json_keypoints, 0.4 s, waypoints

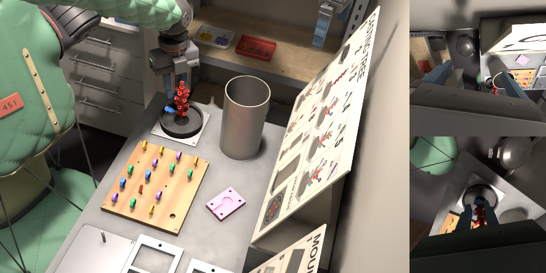R 434 249 92, 12 -8 -99, 49 87 -2, 28. L 722 416 321, 0 0 -100, 0 -100 0, 110. Camera 950 -413 899, -35 55 -76, 81 58 5
{"right": {"points": [420.3, 259.1, 210.4, 422.6, 228.5, 91.9, 445.8, 270.1, 91.2]}, "left": {"points": [721.8, 416.2, 441.2, 721.5, 350.9, 321.4, 721.5, 480.9, 321.0]}}

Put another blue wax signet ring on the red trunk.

{"right": {"points": [414.0, 189.0, 249.9, 399.3, 154.1, 133.6, 413.9, 199.1, 128.0]}, "left": {"points": [721.3, 415.3, 441.7, 721.2, 350.1, 321.8, 721.1, 480.1, 321.6]}}
